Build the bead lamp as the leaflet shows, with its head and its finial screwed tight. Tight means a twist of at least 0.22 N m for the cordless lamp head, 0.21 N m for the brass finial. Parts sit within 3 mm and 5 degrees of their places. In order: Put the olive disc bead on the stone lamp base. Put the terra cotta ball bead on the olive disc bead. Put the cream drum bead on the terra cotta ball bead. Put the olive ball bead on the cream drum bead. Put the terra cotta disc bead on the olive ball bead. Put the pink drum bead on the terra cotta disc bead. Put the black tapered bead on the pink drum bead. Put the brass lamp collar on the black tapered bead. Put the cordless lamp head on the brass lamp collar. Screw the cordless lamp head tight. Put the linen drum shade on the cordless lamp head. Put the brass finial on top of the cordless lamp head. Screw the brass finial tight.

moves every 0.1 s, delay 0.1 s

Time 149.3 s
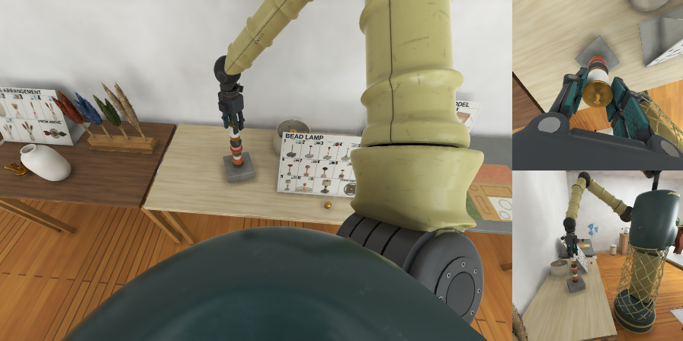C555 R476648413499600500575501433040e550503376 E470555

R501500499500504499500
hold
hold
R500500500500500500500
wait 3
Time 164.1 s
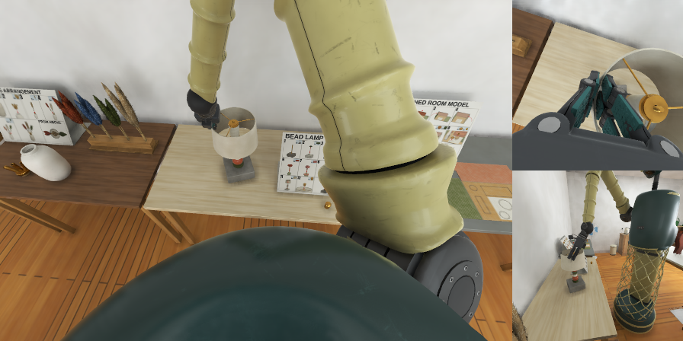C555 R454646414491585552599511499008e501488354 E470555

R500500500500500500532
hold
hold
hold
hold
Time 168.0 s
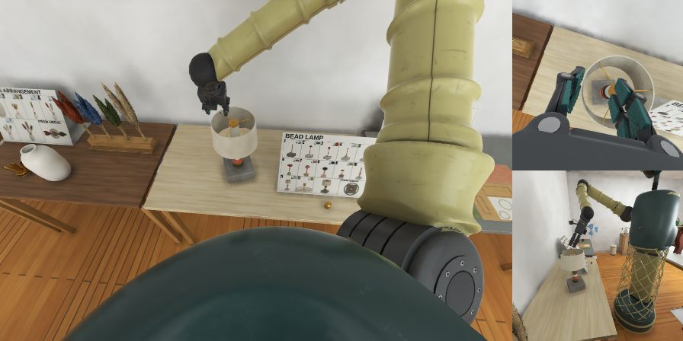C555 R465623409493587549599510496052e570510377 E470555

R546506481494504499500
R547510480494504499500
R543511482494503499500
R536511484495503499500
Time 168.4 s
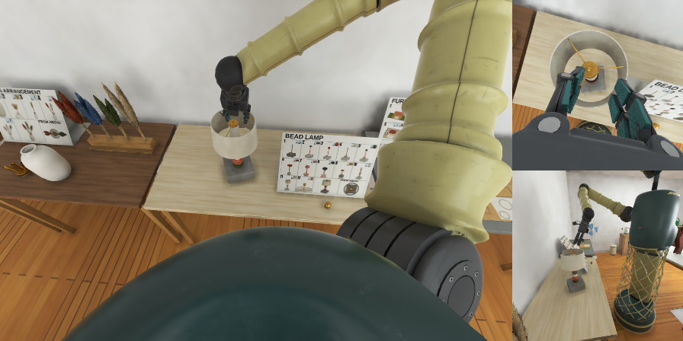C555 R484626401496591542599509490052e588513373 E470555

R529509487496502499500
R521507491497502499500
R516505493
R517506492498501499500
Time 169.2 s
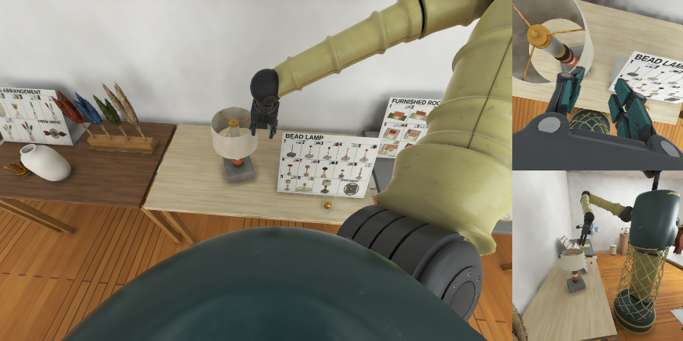C555 R508635391499595532598507484052e613523366 E470555

R547531480494503500500
R546534480494503499500e550549474
R543534481495504499500
R532528486496503499500
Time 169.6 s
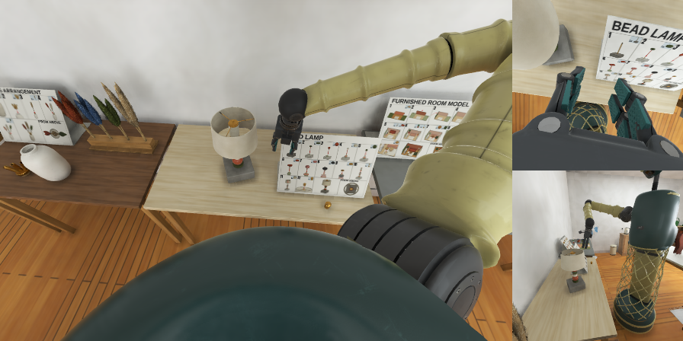C555 R528648383500597524598505479052e634541356 E470555

R520519491497502499500
R513514494498501499500
R511513494499501499500
R513512493499501500500
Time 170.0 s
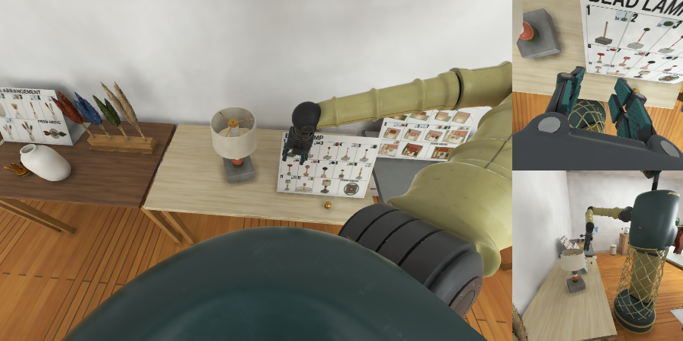C555 R537657380501598520597504476052e646557346 E470555

R513512493498501500500
R514514494498501500500e516559473
R517519493498502499500e518565464
R520524490498502500500e516562457
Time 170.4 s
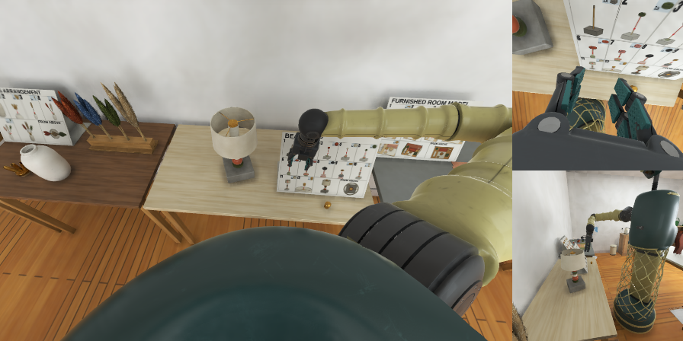C555 R543663377501599517597504474052e654580336 E470555

R522525489498502500500e513548458
R526530487497502499500e512540457
R533540486496503499500
R538548484495503500500
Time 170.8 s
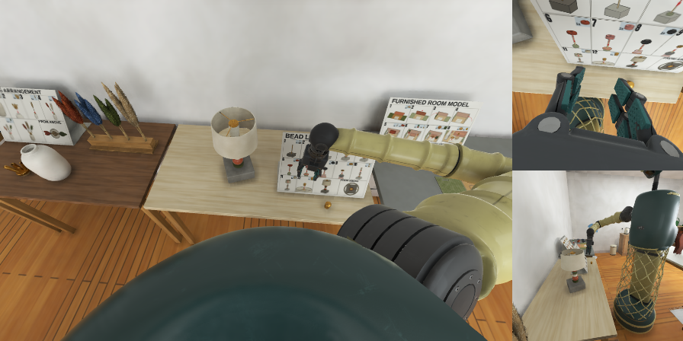C555 R554675373501599512596503471052e661603317 E470555

R539550483495503500500
R537547483496503500500e507518454
R534543485497503500500
R531538487497503500500
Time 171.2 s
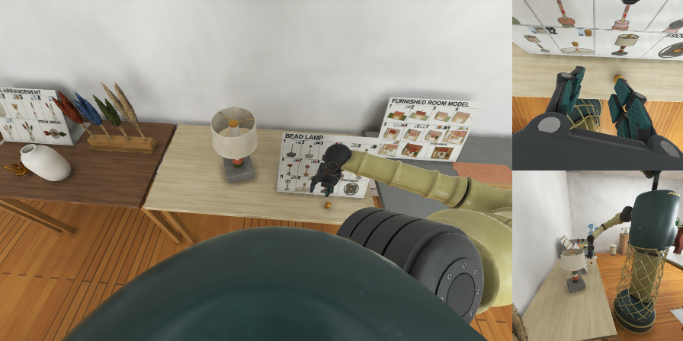C555 R573699365500600504594501466052e666615291 E470555

R526531489497502500500
R519525491497502500500
R513517493e500504488
R508510496
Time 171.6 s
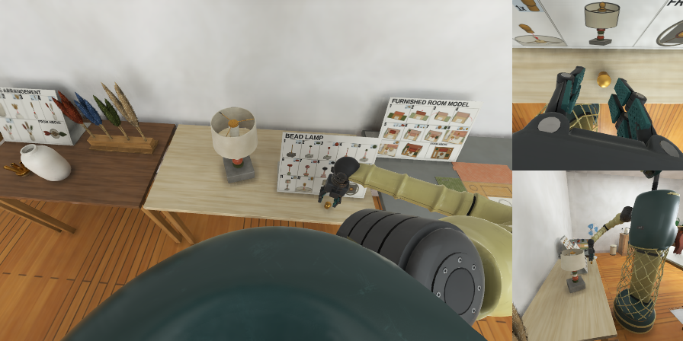C555 R581710361500600500593500464052e667616285 E470555

R504504498500500500500
hold
hold
hold
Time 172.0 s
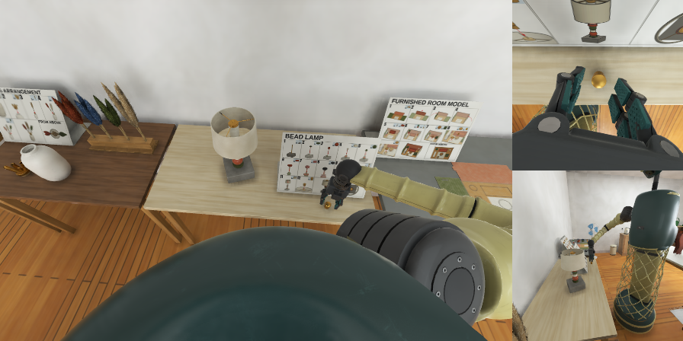C555 R583712361500600500593500464052e667617282 E470555

hold
hold
R498499500
hold
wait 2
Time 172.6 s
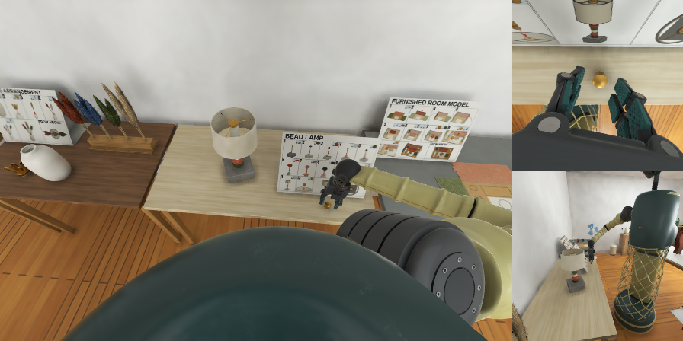C555 R583712361500600500593500464052e667617283 E470555

R501505499
R501511499
R501514499
R501514500
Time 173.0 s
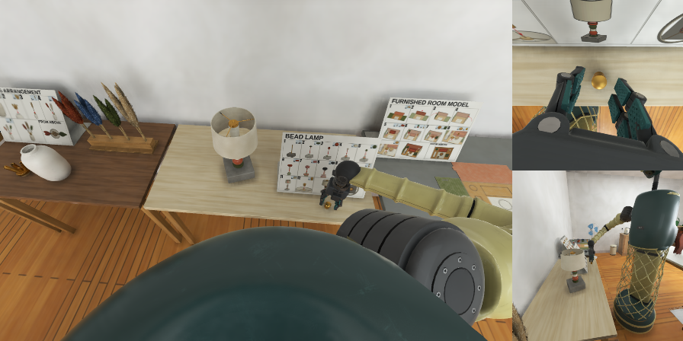C555 R583714361500600500593500464052e666617283 E470555

R501513499
R500511499
R500506499
hold
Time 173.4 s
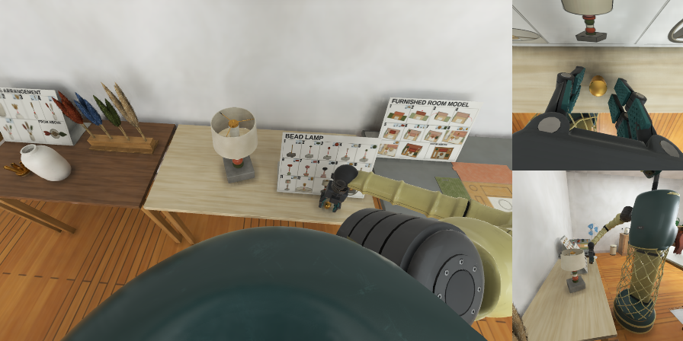C555 R583721360500600500593500464052e666619284 E470555

hold
hold
R499500500500500500463
R499499501
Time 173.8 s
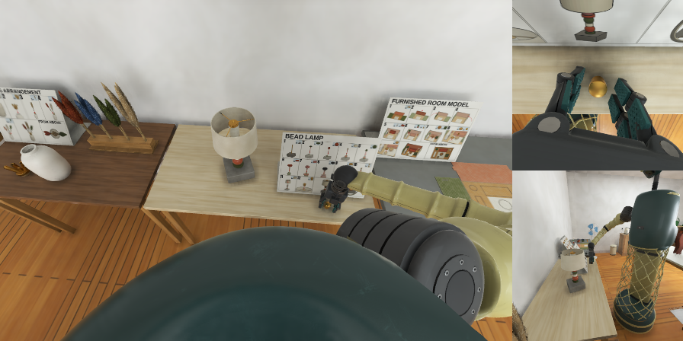C555 R584721360500600500593500464052e666619284 E470555

hold
hold
hold
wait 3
R499491500e501499498
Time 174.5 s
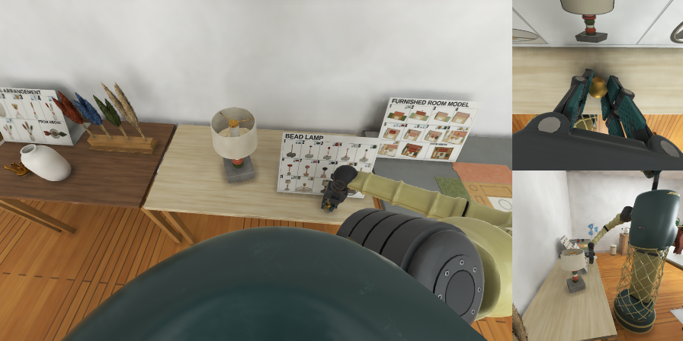C555 R583721361500600500593500464025e666619284 E470555

R497482501500498500500e502496499
R492474503500493500500
R487469506500488500500
R481465510500482500500
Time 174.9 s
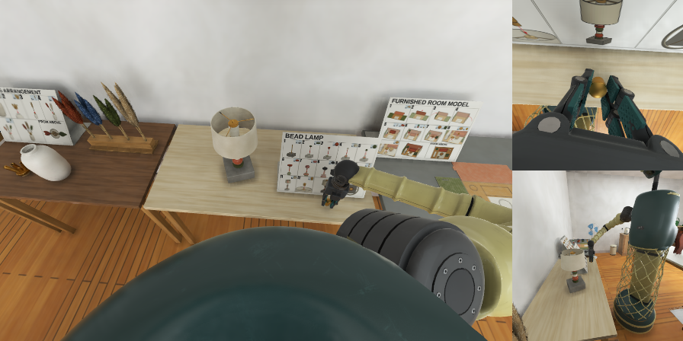C555 R581712362500600501596500471025e666616285 E470555

R477463513499477500500e500476536
R473459515499473500500e497474542
R470455516500471500500e495471545
R468452516500470500500e492470546
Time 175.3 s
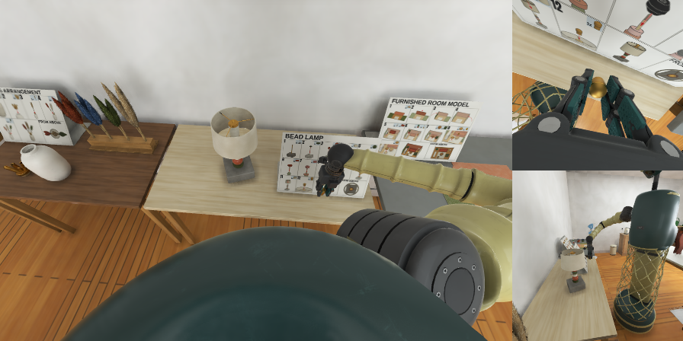C555 R571695367500600500600500506025e667606299 E470555

R467452516499469500500e490470546
R468452517500469500500e488467545
R468454517500469500500e487465543
R468456517499469500500
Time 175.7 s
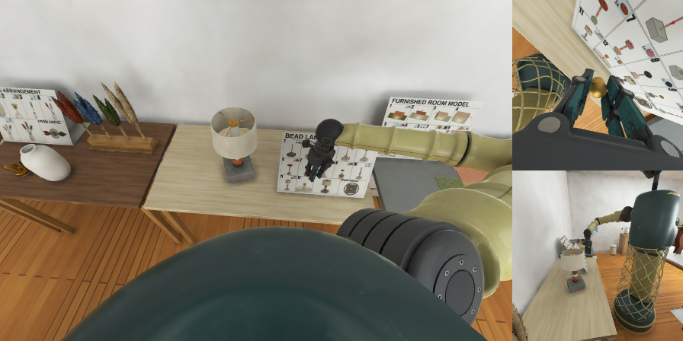C555 R557674374500600501586500551025e663592319 E470555

R468458517499469500500
R468460517500469501500
R468463517500469501500
R469465517500470500500
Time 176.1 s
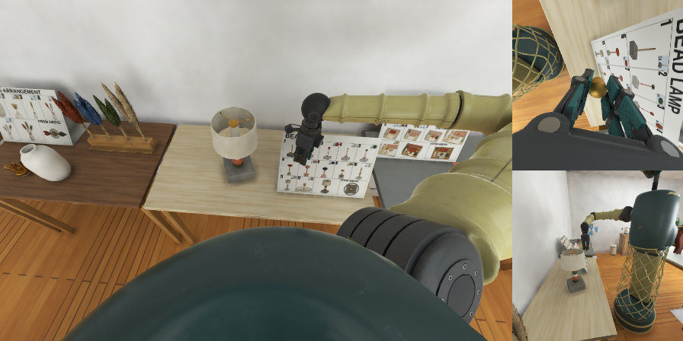C555 R543656382500600500553500585025e654575337 E470555

R468468517500470500500
R468471517500469500500
R468473516500469501500
R468475516500469501500
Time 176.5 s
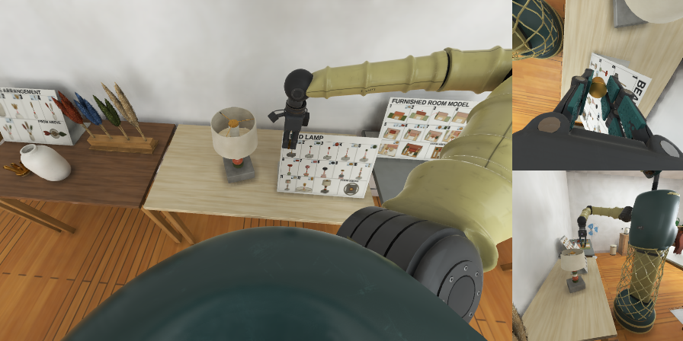C555 R529643389501600500510500600025e641556352 E470555

R469478516500470500500
R471481515500472500500
R475486513500476501500
R480489511500480501500
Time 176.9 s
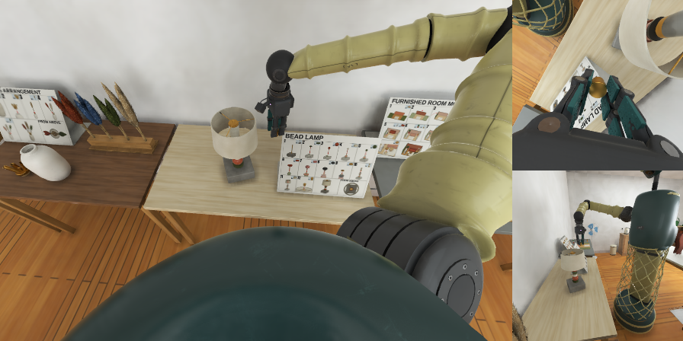C555 R516634396501600500466500594025e628542362 E470555

R484492508500484500500
R488494505500489500500
R490496504500492500500e493499505
R490496505500490501500
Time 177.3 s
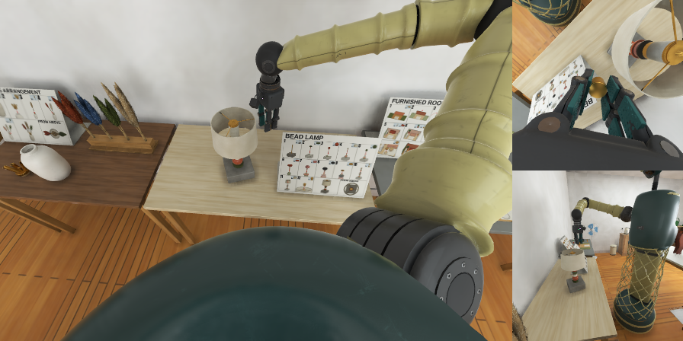C555 R510631399500600500447500585025e620537366 E470555

R487495507500486501500
R481493509500482500500
R476492512501478500500
R471491514501473500500
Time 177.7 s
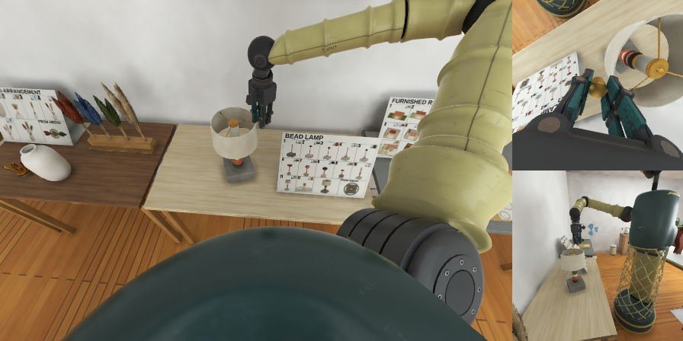C555 R503629403500600500429500570025e614535370 E470555

R469492515500471500500
R469495516500470500500
R469496517500469501500
R469499516500470501500
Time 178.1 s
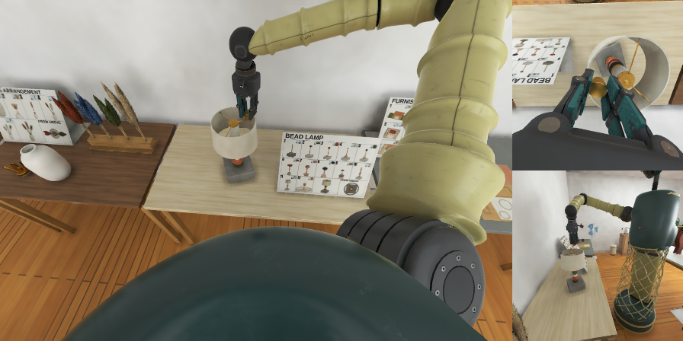C555 R490627409500600499405501533025e601531376 E470555

R471502514501473500500
R476504511501477500500
R481506509500481501500
R486506507500486501500
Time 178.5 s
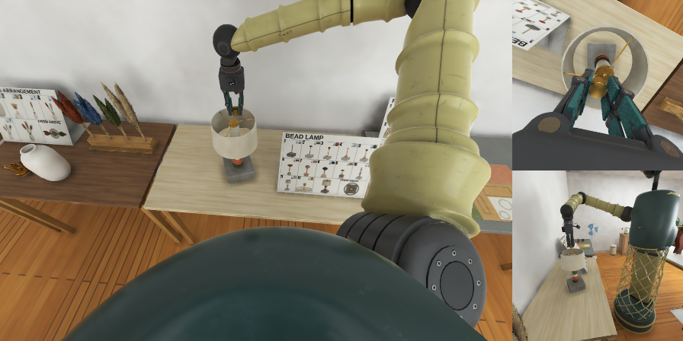C555 R478628415500600500400500494025e588531381 E470555

R491505505501490500500
R495502502501495500500
hold
hold
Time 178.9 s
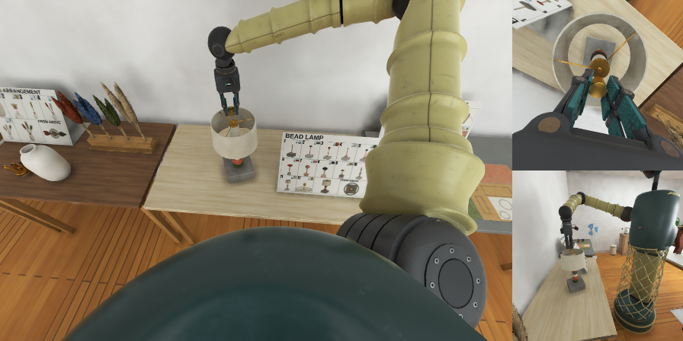C555 R475630417500600500402500482025e583532383 E470555

hold
R500500500
hold
hold
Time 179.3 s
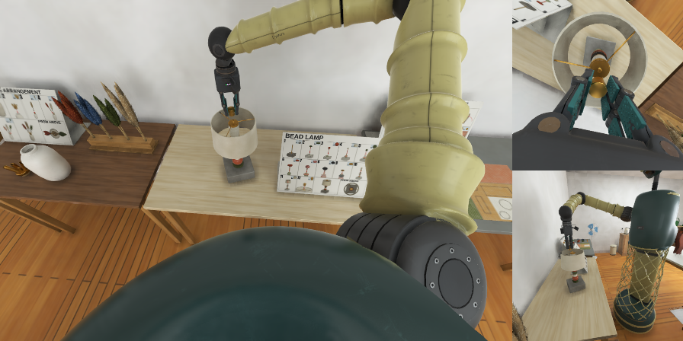C555 R475630417500600500402500482025e583532383 E470555

R500500499
hold
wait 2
R501500493
R502502487
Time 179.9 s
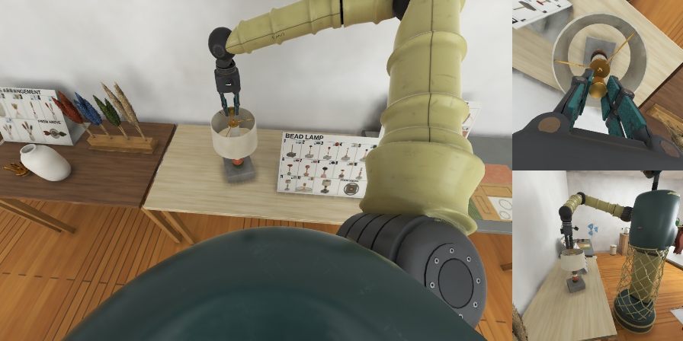C555 R475630417500600500402500482025e583533383 E470555

R503505488
R502507493
R500505497
hold
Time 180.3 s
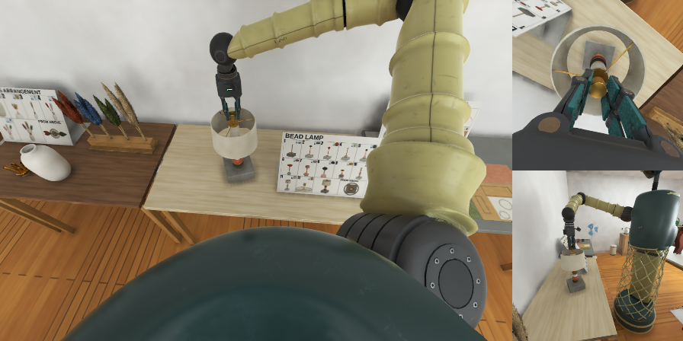C555 R476632413500600500402500482025e585533383 E470555

hold
hold
hold
hold
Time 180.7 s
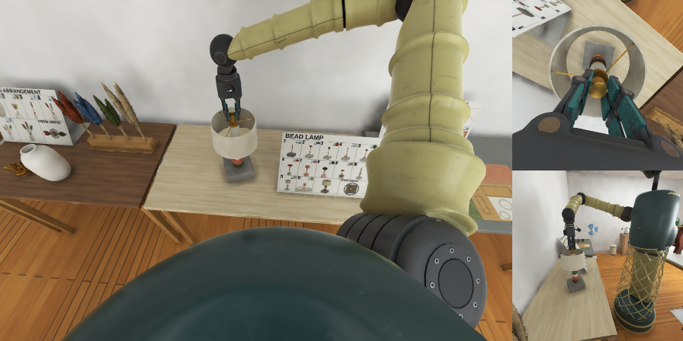C555 R476633413500600500402500482025e585533383 E470555

R500501499
R500503499
R500504499
R499504499
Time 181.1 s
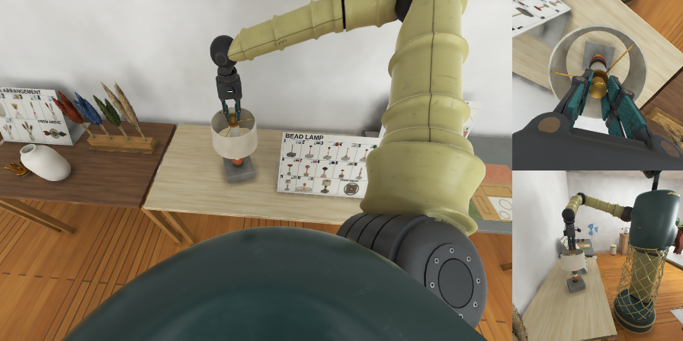C555 R476634413500600500402500482025e585533383 E470555

R499504499
R500504499
R500504499
R500499499
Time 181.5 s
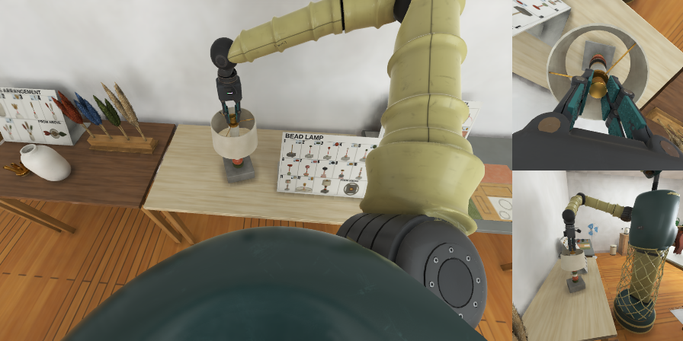C555 R476635413500600501402500482025e584534384 E470555

hold
hold
hold
hold
hold
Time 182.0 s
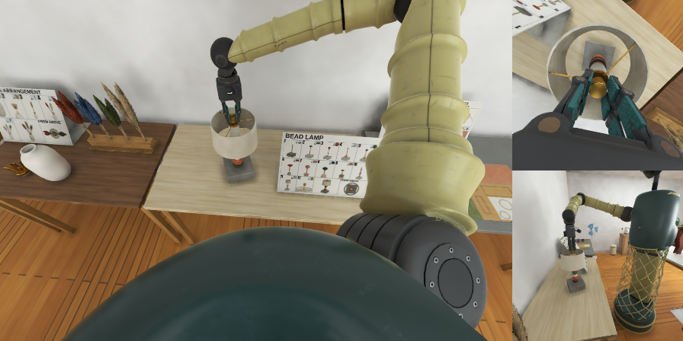C555 R476635413500600500402500482025e585534384 E470555

R500499499500510500500
R500499499500523500500
R500499499500536500500
R500499499500546500500
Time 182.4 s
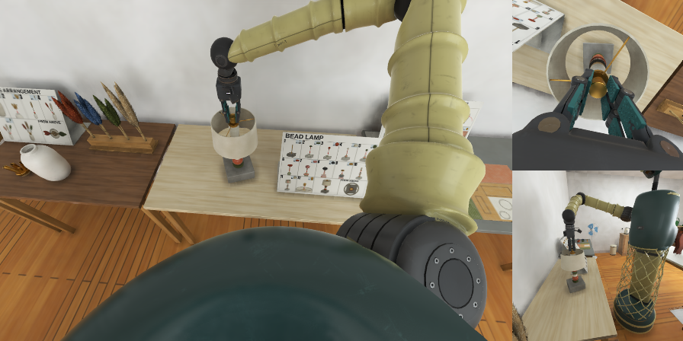C555 R476635413500600500400500505025e584533383 E470555

R500499499500550500500
R500499499500551500500
R500499499500552500500
R499499499500551500500
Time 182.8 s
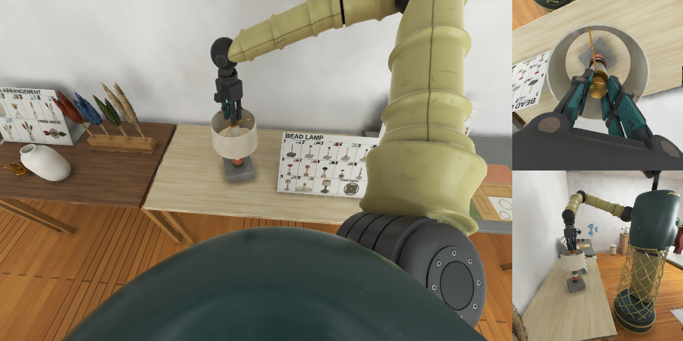C555 R476635413500600500431500572025e582529383 E470555

R499499499500551499500
R499499499500551499500
R500499499500552500500
R500499499501552500500
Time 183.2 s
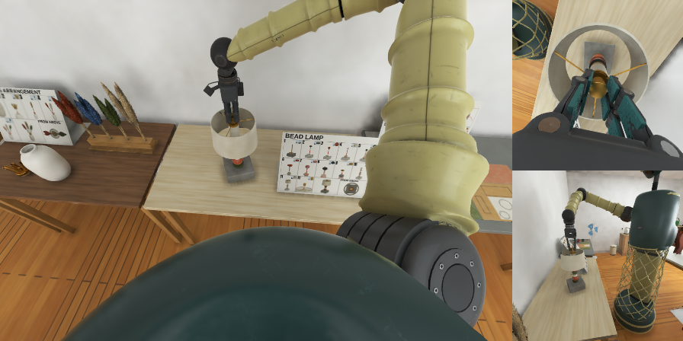C555 R476635413500600500501500600025e579524382 E470555

R500499499501551499500
R499499500500551499500
R499499500500551500500
R500499500501551500500
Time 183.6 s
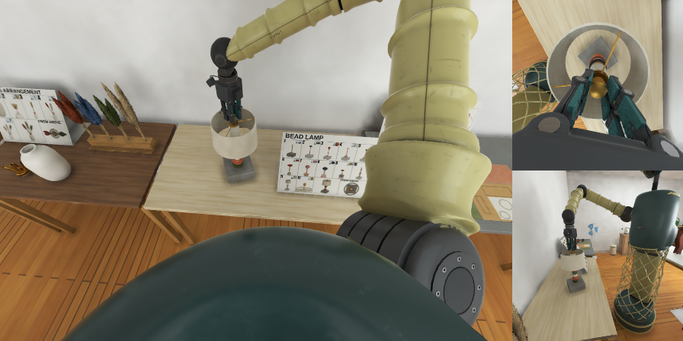C555 R476635413500600499571500571025e576519380 E470555

R500499500501551499500
R500499500500552499500
R500499500500552499500
R500499500501551499500
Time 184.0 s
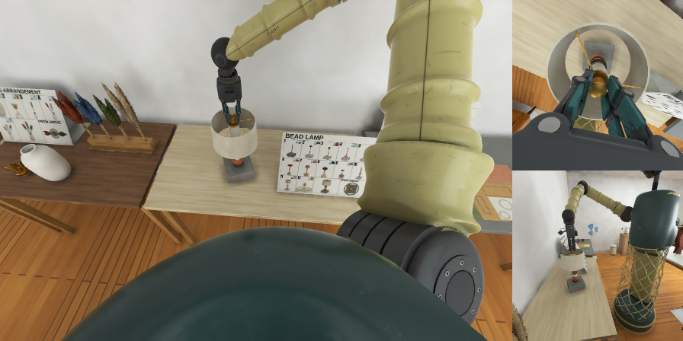C555 R476635413499600499600501501025e571512378 E470555

R500499500501551499500
R500499500500551499500
R500499500500551499500
R500499500500551499500
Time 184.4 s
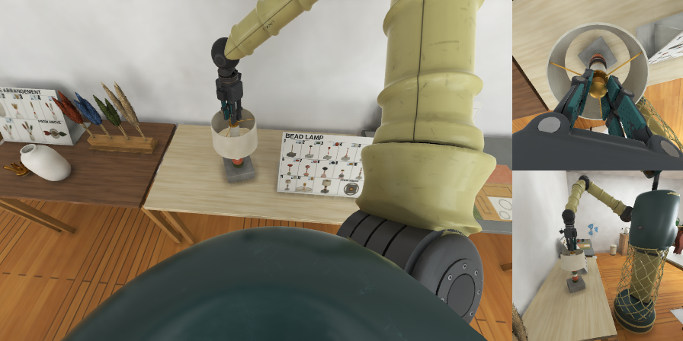C555 R476635413499600500573500431025e564505375 E470555

R500499500500551499500
R500499500500551498500
R500499500500551498500
R500499499500548499500
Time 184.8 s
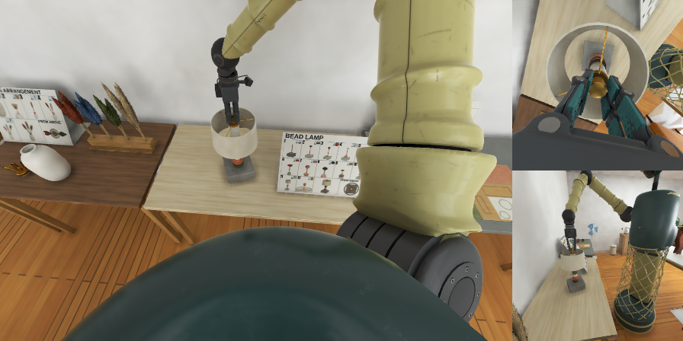C555 R476635413499600500504500400025e554496371 E470555

R501499500500530499500
R501499500500510499500
hold
hold
